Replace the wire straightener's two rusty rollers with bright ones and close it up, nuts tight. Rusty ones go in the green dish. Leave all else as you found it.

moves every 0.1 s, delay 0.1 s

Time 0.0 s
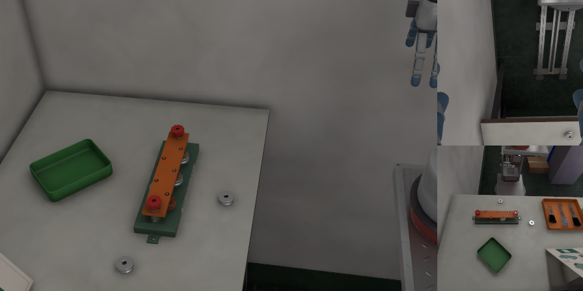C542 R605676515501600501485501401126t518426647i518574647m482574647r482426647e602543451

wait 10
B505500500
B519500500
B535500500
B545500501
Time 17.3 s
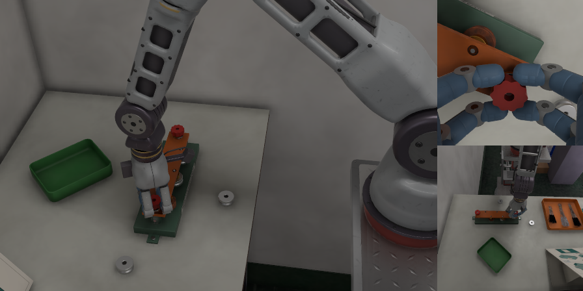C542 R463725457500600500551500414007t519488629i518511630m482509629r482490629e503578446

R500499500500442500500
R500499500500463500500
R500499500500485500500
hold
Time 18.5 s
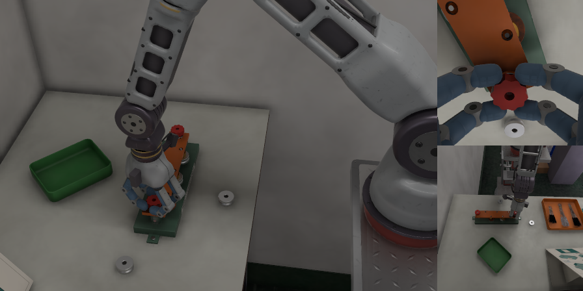C542 R463725457500600501587500450010t519486629i518512630m482511630r482489630e503577446

R500499500500548500500t500494500i500507500m500508500r500493500
R500499500500560500500t500494501i500507501m500509501r500492501
R500500500500562500500t500497501m500506501r500493501
R500500500500562500500t500500501i500501500m500502501r500498501
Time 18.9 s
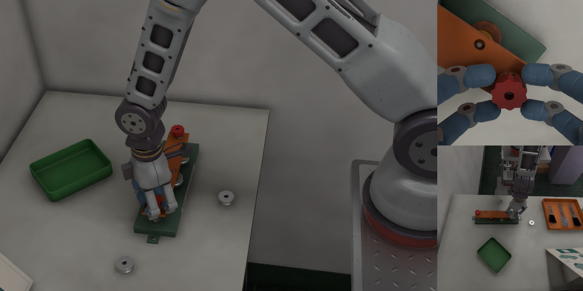C542 R463725457500600500537500407022t519480629i518518630m482518630r482482630e503577446

R500500500500562499500
R500500500500562499500
R500501500500562500500
R501500500501562500500
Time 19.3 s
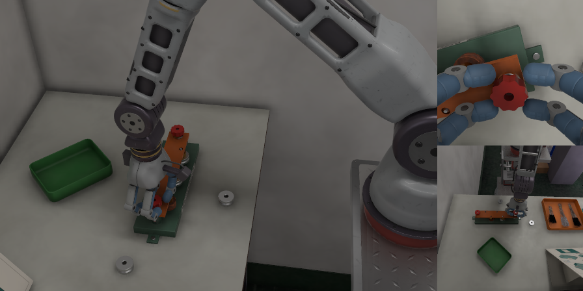C542 R463725457500600500442500419022t519481630i518519630m482519630r482481630e503578446

R500500500500562500500
R500500500500562500500
R500500500500562500500
R500500500500562499500
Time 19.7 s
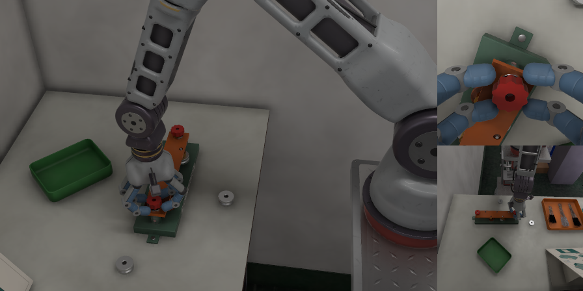C542 R463725457500600500400500493022t519481630i518519630m482519630r482481630e503577446

R500500500500562499500
R500500500500562500500
R500500500501562500500
R500500500501562500500
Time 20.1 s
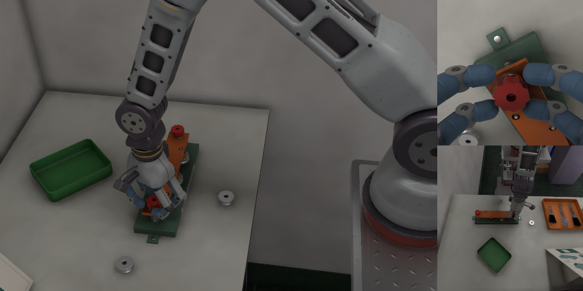C542 R463725457500600500432500573022t519481630i518519630m482519630r482481630e503577446

R500500500500562500500
R500499500500562500500
R500500500500562499500
R500500500500562499500
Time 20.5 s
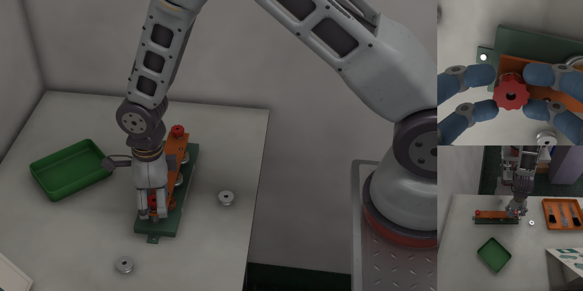C542 R463725457500600500513500599022t519481630i518519630m482519630r482481630e503577446

R500500500500562500500
R500500500501562500500
R500500500501562500500
R500500500500562500500
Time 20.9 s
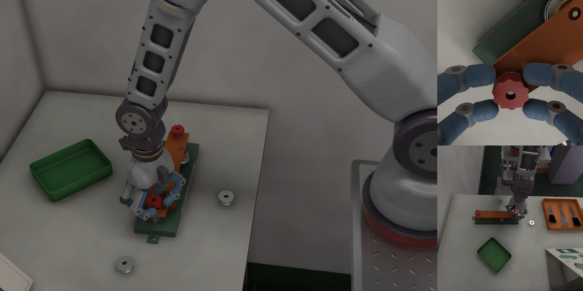C542 R463725457500600500585500552022t519481630i518519630m482519630r482481630e503577446

R500500500500558500500
R500500500500538499500
hold
R500500500500503500500
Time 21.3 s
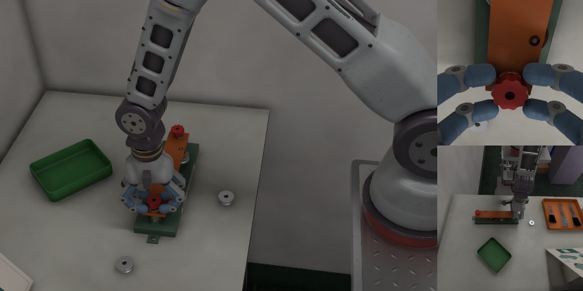C542 R463725457500600500600500499022t519481630i518519630m482519630r482481630e503577446

hold
hold
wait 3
R500501500
hold
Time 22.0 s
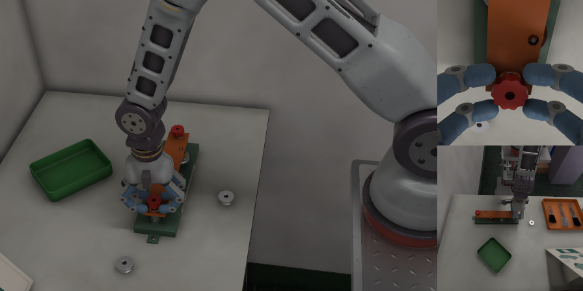C542 R463725457500600500600500499022t519481630i518519630m482519630r482481630e503577446

hold
hold
R500500500500499500500t500504500i500497500m500497500r500503500
R500500500500498500500t500506500i500496500m500495500r500505500
R500500500500497500500i500496500
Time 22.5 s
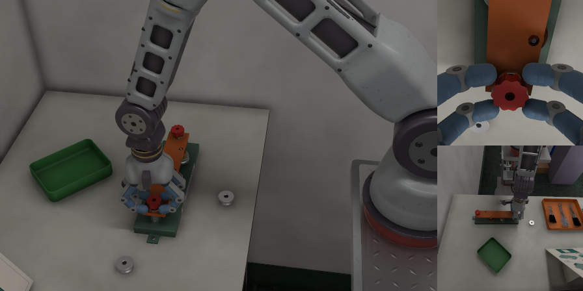C542 R463725457500600500600500500017t519484630i518517630m482517630r482483630e503578446

Rt500503500i500496500m500495500r500505500
R500500500500498500500t500497500i500496500m500495500r500505500
R501500500500494500500i500500501m500495500r500505500
R500500500500474500500i500501500m500498500r500501500
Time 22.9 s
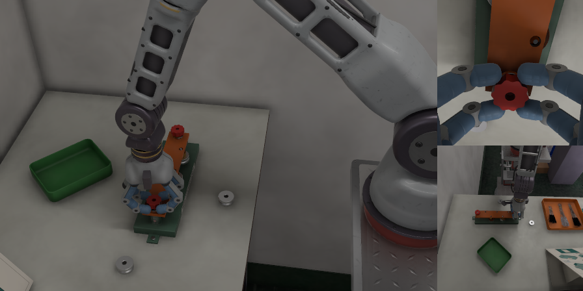C542 R463725457500600500600500505014t519484630i518514631m482512631r482488631e503578446

R500500500500452500500t500503499i500497498m500497498r500503498
R500500500500440500500t500506498i500493496m500495496r500506496
R500500500499438500500t500507497i500490495m500493495r500508495
R499499500499438500500t500506497i500490495r500507496
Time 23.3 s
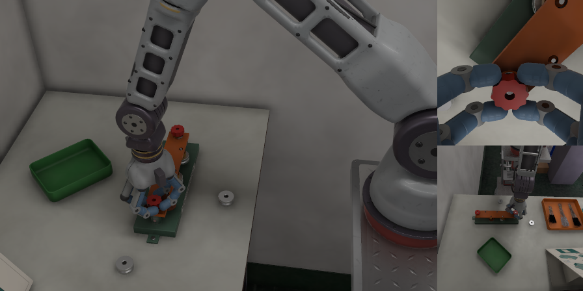C542 R463726457500600500568500573011t519487629i518514630m482509629r482491629e503578446

R499499500499438501500i500490495m500494497
R499499500500438501500t500506498i500488495m500493497r500507497
R499499500500438501500
R499499500500437500500
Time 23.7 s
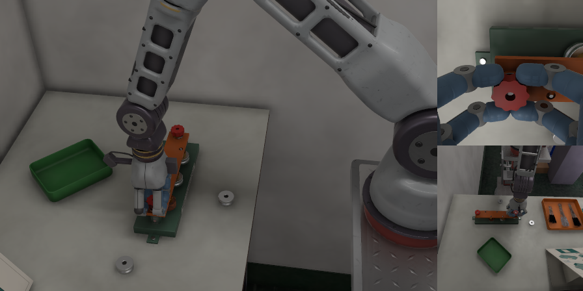C542 R463726457500600500487500599008t519488629i518513630m482508629r482492629e503577446

R499499500500437500500t500506497i500488495m500492496r500508496
R499499499500438500500m500492496
R499499499500438500500
R499499499500438500500
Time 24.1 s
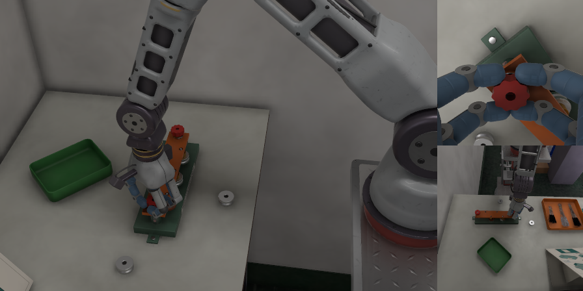C542 R463725458500600500415500553007t519489630i518512630m482507629r482492629e503577446

R500499498500438500500
R500499498500438500500
R500499498500437500500
R500499498500437500500
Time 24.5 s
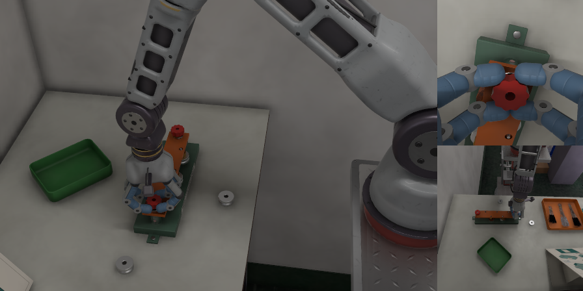C542 R463725458500600500405500467007t519489630i518512631m482507629r482492629e503577446

R501499498500438500500
R501500498500438500500
R501500498500437500500
R501499498500437500500
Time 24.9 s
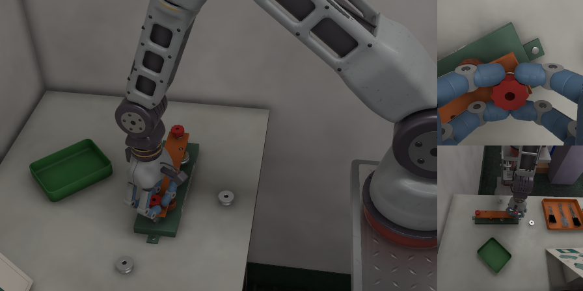C542 R463725458500600500466500406007t519489630i518512631m482507629r482492629e503578446

R502499499500438500500
R502499499500438500500
R502500499500438500500
R501500499500438500500
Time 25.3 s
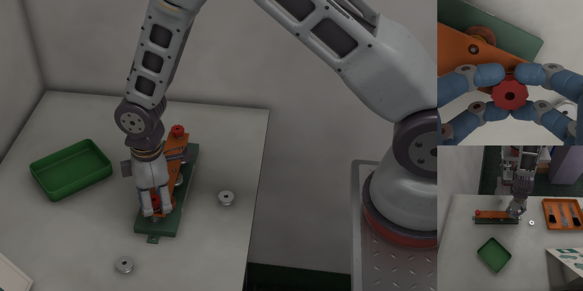C542 R463725457500600500551500414007t519489630i518512631m482507629r482492629e503578446

R501499500500442500500
R501499500500462500500
R501500500500484501500
hold
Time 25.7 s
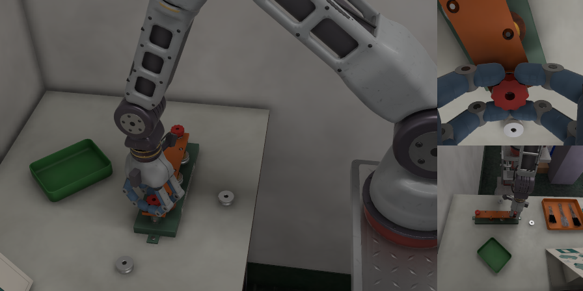C542 R463725457500600500589500454007t519489630i518512631m482507629r482492629e503577446

hold
R501500500500502500500t500507497i500488494r500509496
R501499500500503500500t500503498i500493496m500497497r500505497
R501499500500503500500t500498500i500501499m500505500r500496500
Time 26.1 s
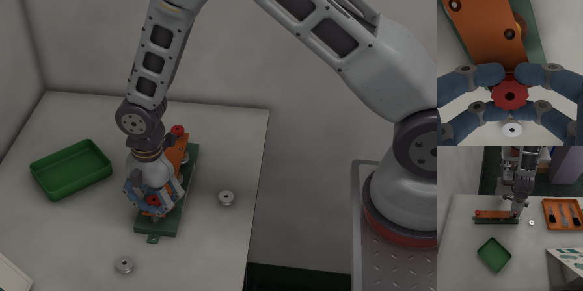C542 R463725457500600500588501453007t519488630i518512631m482507629r482492630e503577446

R501500500500503500500t500494501i500506500m500511501r500490501
Rt500493501i500507500m500511501r500489501
R500500500499507500500i500507500m500511501r500490501
R500500500500527500500t499498500i500503500m500504501
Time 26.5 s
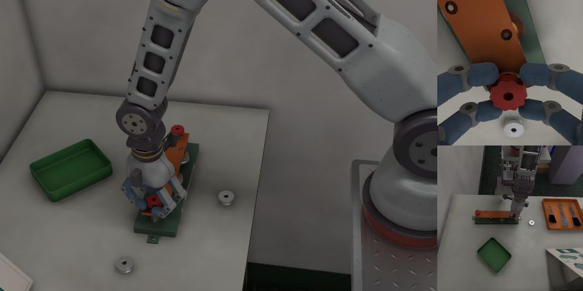C542 R463725457500600500586500449021t519481631i518518631m482518630r482482630e503577446

R500500500500548499500r500499500
R500500500500559499500m500499500r500501500
R500500501500562500500i500499500r500502500
R500500500501562500500
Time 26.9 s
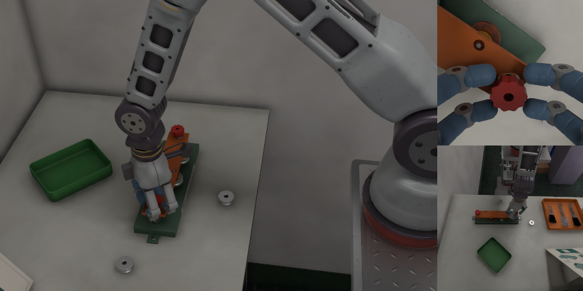C542 R463725457500600500526500404022t518481631i518519631m482519631r482481631e503577446

R500500500500562500500
R499500500500562500500
R500500500500562500500
R500500500500562499500
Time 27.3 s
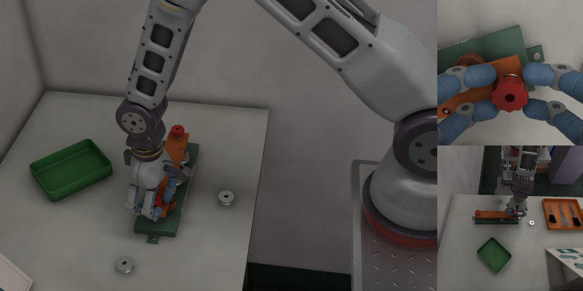C542 R463725457500600500442500418021t518481631i518518630m482519631r482482631e503577446

R500500500500562499500
R500500500500562500500
R500500500501562500500
R500500500500562500500
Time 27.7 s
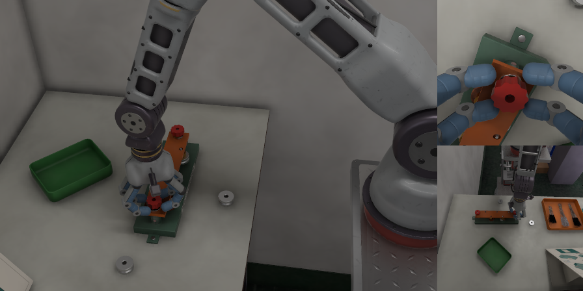C542 R463725457500600500400500493021t518481631i518518630m482519631r482482631e503577446

R500500500500562500500
R501500500500562500500
R500500500500562499500
R500500500500562499500
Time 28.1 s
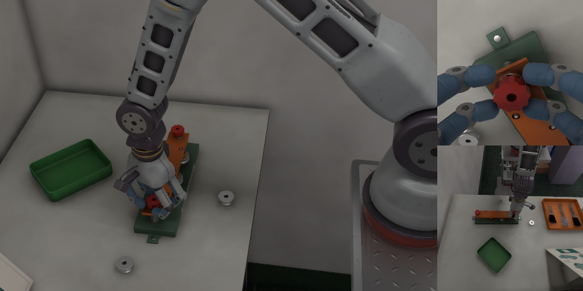C542 R463725457500600500432500573021t518481631i518518630m482519631r482482631e503577446

R500500500501562500500
R500500500501562500500
R500500500500562500500
R500500500500562500500
